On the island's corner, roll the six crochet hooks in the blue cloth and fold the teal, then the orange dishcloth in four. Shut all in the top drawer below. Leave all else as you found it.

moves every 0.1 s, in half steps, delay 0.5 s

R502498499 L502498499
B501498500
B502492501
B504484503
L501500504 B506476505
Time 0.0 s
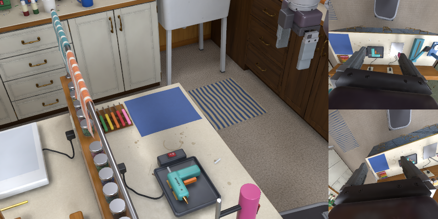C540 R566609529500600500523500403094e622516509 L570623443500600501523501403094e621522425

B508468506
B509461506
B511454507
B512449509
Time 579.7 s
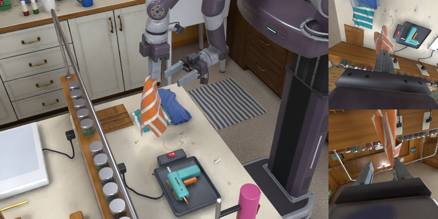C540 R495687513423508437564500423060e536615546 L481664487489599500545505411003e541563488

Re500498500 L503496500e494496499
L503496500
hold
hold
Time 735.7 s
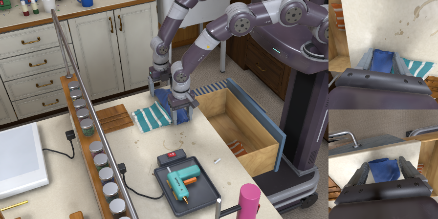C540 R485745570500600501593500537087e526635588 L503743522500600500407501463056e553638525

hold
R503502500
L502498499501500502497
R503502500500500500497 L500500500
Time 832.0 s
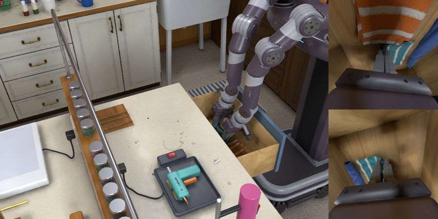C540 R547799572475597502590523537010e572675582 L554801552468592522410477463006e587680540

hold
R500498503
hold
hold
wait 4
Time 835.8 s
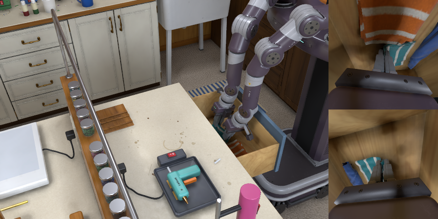C540 R548799572476597503590521537010e571676581 L554801553469592523409479463006e586680540

R508502507 L509500505503500497500
R508502507503500497500 L511502507502500496500
R509504508505500496500 L508502507502500496500
R510504510 L508502507503500495500
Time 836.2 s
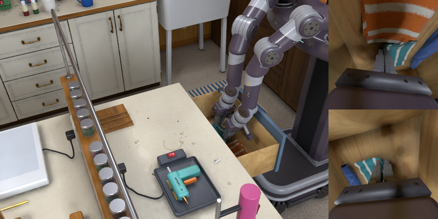C540 R549800574477597507591519537010e571676580 L555801555470592526409481463006e586680540

R512504508502500496500 L511502507
R509502505502500496500 L511502504503500497500
hold
hold
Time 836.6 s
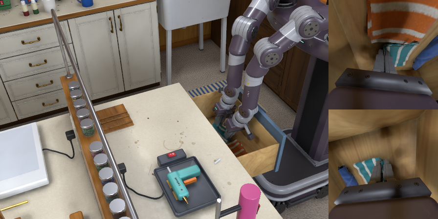C540 R550801575479597510592516537010e571677580 L557802556473592527408484463006e586681541

hold
hold
hold
hold
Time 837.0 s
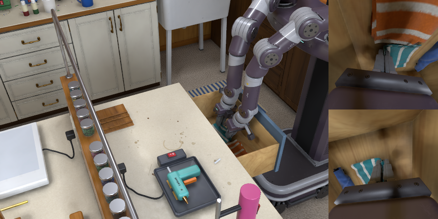C540 R552802576481598511592513537010e571677580 L558803557475592529408487463006e586681540

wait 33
L503498500500500500510
R500498503501500502506
L501498502
R501498502500500500508 L501496502498500501508
R503498500
L503498503
R504496502 L505498503499500498500
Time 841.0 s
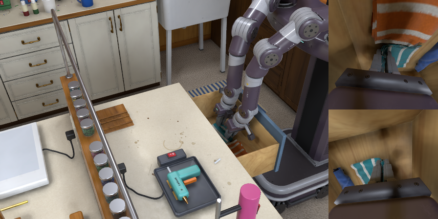C540 R551802576481598511592514537016e571677580 L558803557475592529408487463016e586681540

R505494503 L507496502
R508492504499500498500 L508492504499500498500
R509492505499500498503 L510490502499500498503
R509490505499500498500 L510490502499500498500
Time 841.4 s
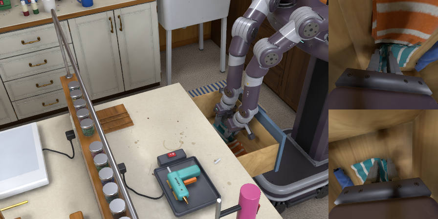C540 R551802576481598511592513537024e571677579 L558802557474592528408486463024e586681541

R509488505 L511490504500500497500
R508488504499500498500 L508488504
R509488505 L507488502499500498500
R508486504499500498500 L508486501
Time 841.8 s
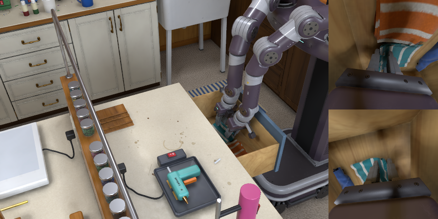C540 R553800577482598511592513537027e571676579 L560801557476593527408487463025e585679542

R507484502 L507484502499500498500
R505482503499500498500 L506482501499500498500
R505480503 L504480499497500500500
R501476502496500501500 L503476497494500502500
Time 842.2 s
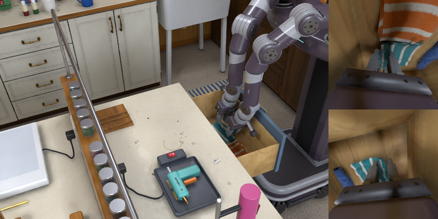C540 R554798577483598510592512537027e571673579 L561799558477593527408488463027e585677542

R497472500493500503500 L499472496493498503500
R493466501491500505500 L495466491491498505500
R490462500492498506500 L496462488488500504500
R487458500491498508500 L492458486488500504500
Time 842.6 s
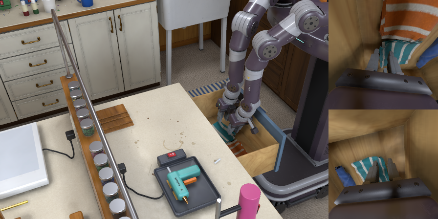C540 R555795578484598509592512537027e570670579 L562796558478594526408488463027e584673543

R487458500492500506500 L492458486491498505500
R493472501495500504500 L494474492494498502500
R498490501 L497490497
hold
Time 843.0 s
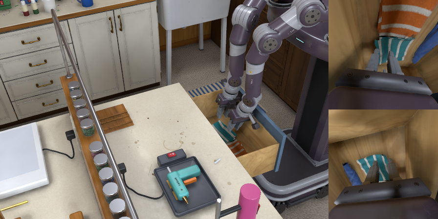C540 R553788577480598503591517537027e571663582 L562789556474595519409483463027e584665544

hold
R502512499503500497500 L505512503502500499503
R503524497505500496503 L508524507505500496507
R504530499505500496500 L506528508505500496500
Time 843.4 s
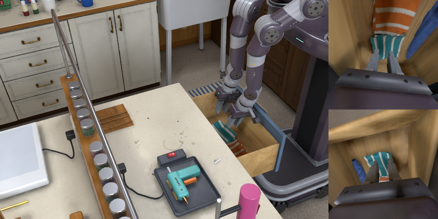C540 R551782577477597499591521537027e571658585 L560783554473595515409480463027e585660545

R503530497505502496500 L506526508505502496504
R505528496506502495500 L509526508506502495500
R505528496506500495503 L508528507505500493504
R502528496506500498500 L508528507503500495500
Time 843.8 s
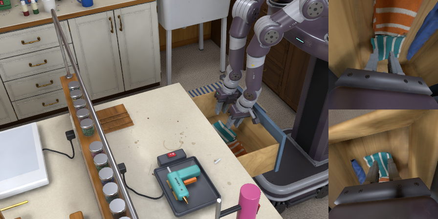C540 R552785577479598501591519537030e570660583 L561786555474595516409481463034e584662545

R502528496506500498500 L506524508505500496500
R502516499503500497500 L504514505
hold
R500498500 L501498502500500500500
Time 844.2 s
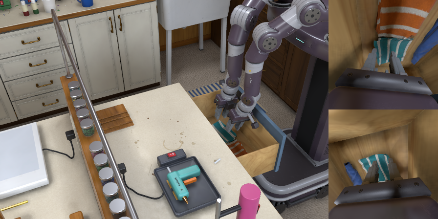C540 R552792576483598506592514537033e569667580 L562792556478596520408487463042e584669544

hold
hold
hold
R501502502 L500502500
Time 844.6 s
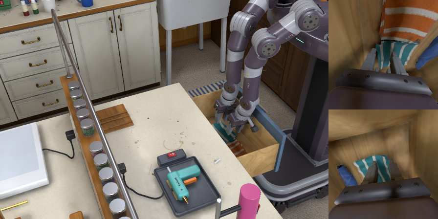C540 R552796576484598508592512537033e569671579 L563796557480595522408489463042e584672544

R501508502 L501508502
R501510502 L503510500
R501508502 L503508500
R503510500 L501508502
R503510500 L501508502
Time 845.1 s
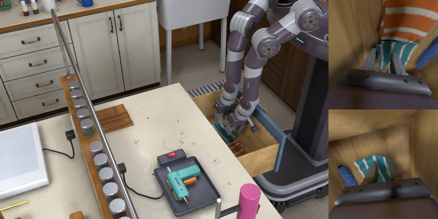C540 R552796576484598508592512537033e569671579 L562796557480596522408489463042e583673544

R500508500 L500508500
R501510502 L500508500500500500500
R501510502 L503510500
R501510502 L503510500
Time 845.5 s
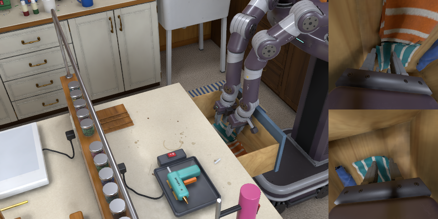C540 R552799576484598508592512537033e569674579 L563799557480596522408489463042e584675544

R501510502 L501508502
R501510502 L500508500502500499500
R500506500500500500500 L500506500
L503502500
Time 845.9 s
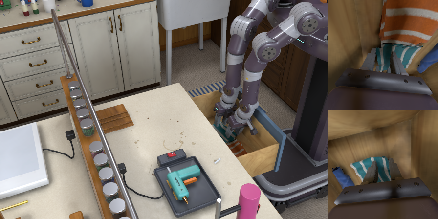C540 R552801576484598508592512537033e570677580 L562801557480596522408490463042e584677544

hold
hold
R503498500500500500497
R503500500500500500508
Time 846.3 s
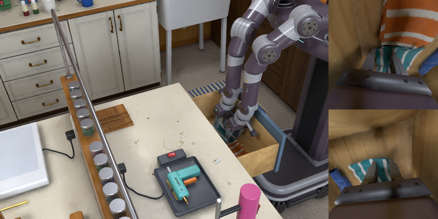C540 R552804576484598508592512537033e570679581 L562803557481596523408490463042e585679544

hold
R501500502
R503500503500500500496
hold
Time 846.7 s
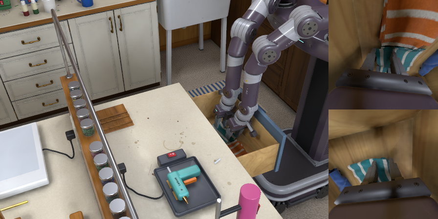C540 R552804576484598509592511537030e570679581 L562803557481596523408490463042e585680544

hold
hold
R503498500500500500496
hold
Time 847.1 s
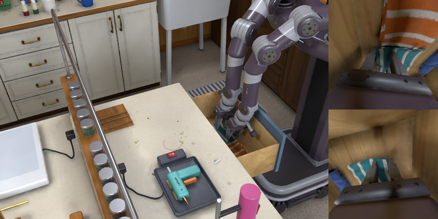C540 R552804576484598509592511537028e571680581 L562803557481596523408490463042e585680544

hold
hold
R503498503500500500496
hold
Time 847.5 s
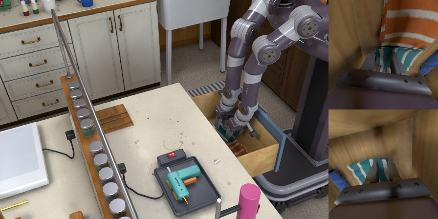C540 R552804576485598509592511537023e571680581 L562803557481596523408490463042e585680544

hold
hold
R503498500500500500496
hold
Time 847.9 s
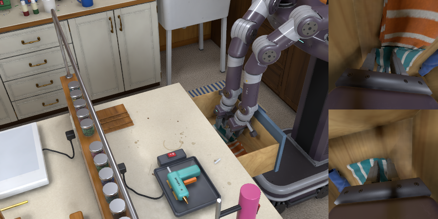C540 R553804576485598509592511537019e571680581 L562803557481596523408490463042e585680544

hold
R503498503
R503498503500500500496
hold
hold
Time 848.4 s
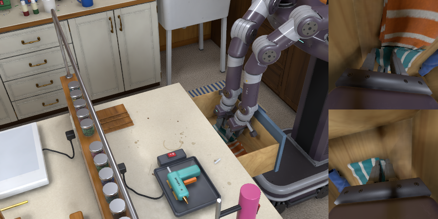C540 R553804576485598509592511537015e571680581 L562803557481596523408490463042e585680544

hold
R503498500500500500496
hold
R503498503
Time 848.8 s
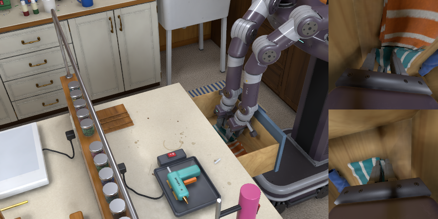C540 R553804576485598509592511537013e571680581 L562803557481596523408490463042e585680544

R503498503
hold
hold
hold
hold
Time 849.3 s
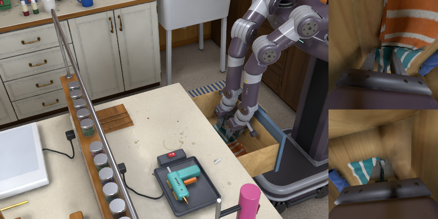C540 R553804576485598509592511537012e571680581 L562803557481596523408490463042e585680544

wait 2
R504492502498500501500
R506486501
R506482501
R505482503
R505484503497500500500
R507484502
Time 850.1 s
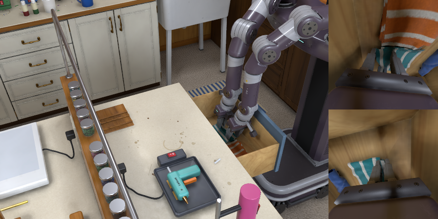C540 R553804576485598509592511537012e571680581 L562803557481596523408490463042e585680544

R506484501497498500500
R506484501
R504484499497500500500
R506484501
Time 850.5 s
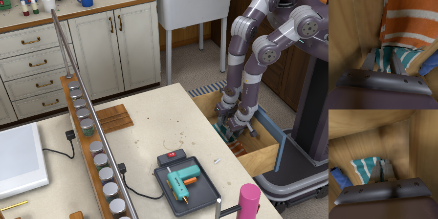C540 R554801576484599507592512537012e570676580 L562803557481596523408490463042e585680544

R506482501497500497500
R504484499497500497500
R503490500
hold
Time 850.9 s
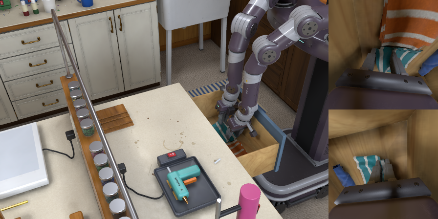C540 R555798576485599506592512538012e570672580 L562803557481596523408490463042e585680544

R501498502498500501500
hold
hold
hold
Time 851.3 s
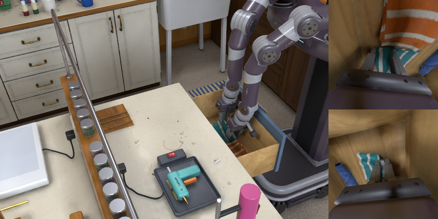C540 R555795575486599504592511537012e570669580 L562803557481596523408490463042e585680544

R503498500 L501500502499500498497
L500500503
hold
L503500503499500498497
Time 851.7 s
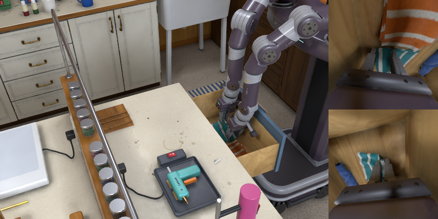C540 R555795575486599504592512537012e570669581 L562803557481596523408490463042e585680544

hold
L503498503500500500497
hold
L501498502500500500496
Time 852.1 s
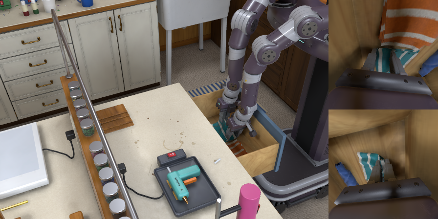C540 R555795575486599504592512537012e570669580 L562803557482596522408491463039e585680544

L503498500
L504498502502500499497
hold
L503498500500500500496
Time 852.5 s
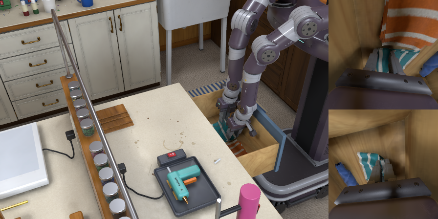C540 R555795575486599504592512537012e570669580 L562803558482596522408491463033e584680545

L503498500500500500500
L503498500500500500497
L504498502
L504498502499500498496
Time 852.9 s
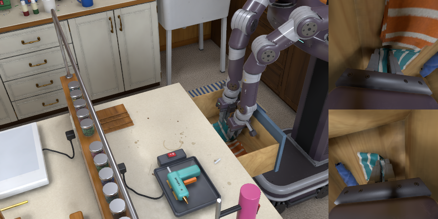C540 R555795575486599504592512537012e570669580 L563803558483596522408492463026e584680545

hold
L503498500502500499497
hold
hold
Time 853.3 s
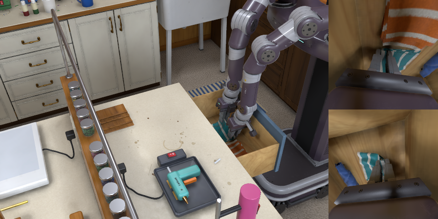C540 R555795575486599504592512537012e570669580 L563803558483596522407492463019e584680545

hold
hold
hold
L503498503500500500497
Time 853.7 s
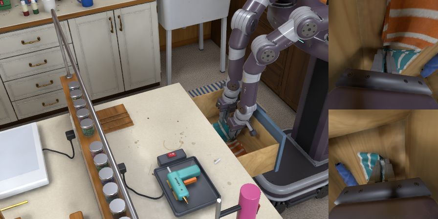C540 R555795575486599504592512537012e570669580 L563803558484596523407494463012e584680544

hold
L503498500
hold
L500498500500500500497
hold
L503498500500500500496
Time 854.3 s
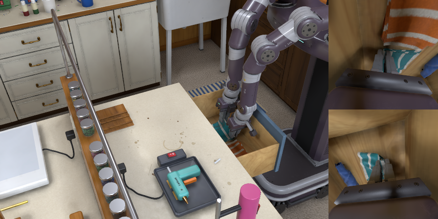C540 R555795575486599504592512537012e570669580 L563803558484596523407494463011e584680545

hold
hold
hold
hold
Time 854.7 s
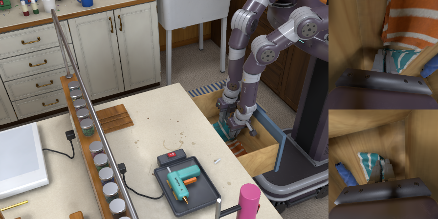C540 R555795575486599504592512537012e570669580 L563803558484596523407494463010e584680544

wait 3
L500492500
L502486499500500503500
R500498503 L502482499
L499482498500500503500
L499482498501500504500
L499482498501500504500
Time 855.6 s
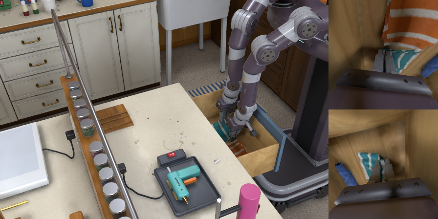C540 R555795575486599504592512537012e570669580 L563803558484596523407494463008e584679544

R501498502 L502482499500500503500
L502484499500500503500
L500490500
hold
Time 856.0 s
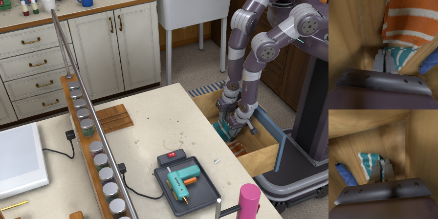C540 R555795576486599504592512537012e570669581 L563799557482596523408491463008e583676544

L502498499
hold
R501498502
hold
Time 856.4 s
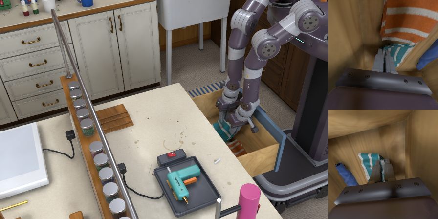C540 R555795576486599504592512537012e570669581 L563797557480595523408490463008e583673543

R501494502 L501494502498500501500
R498488501 L498486501498500504500
R497484503500500503500 L496482501498500504500
R497484503498500504500 L494480499498500504500
R496484501498500504500 L494480499499500506500
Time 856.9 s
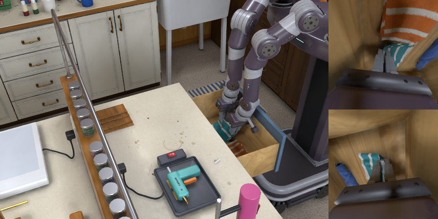C540 R555795576486599504592512537012e570669581 L563797557480595523408490463008e583673543

R496482501 L493480501499500506500
R493482501500500503500 L492482499498500504500
R493482501498500504500 L490480498498500504500
R492482499498500507500 L490480498498500507500
